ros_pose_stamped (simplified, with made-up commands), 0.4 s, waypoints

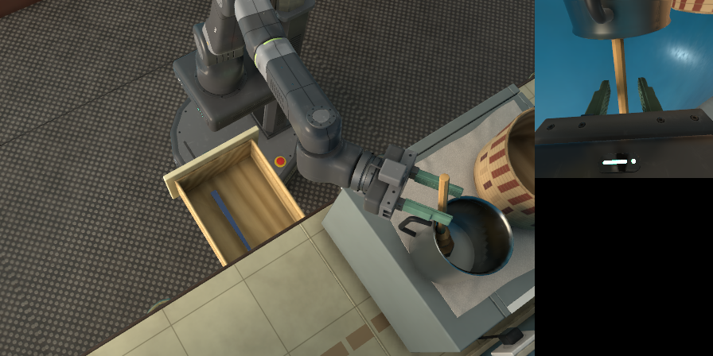R 51 730 684, -48 85 22, -87 -50 0, 40. Camera 442 741 1385, -23 -26 -94, -84 54 5
pose: {position: {x: 0.0515, y: 0.7296, z: 0.6840}, orientation: {x: -0.539, y: 0.313, z: 0.676, w: 0.393}}
gripper: {position: 0.0402}

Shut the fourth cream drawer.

pose: {position: {x: 0.0593, y: 0.7181, z: 0.6854}, orientation: {x: -0.539, y: 0.313, z: 0.676, w: 0.393}}
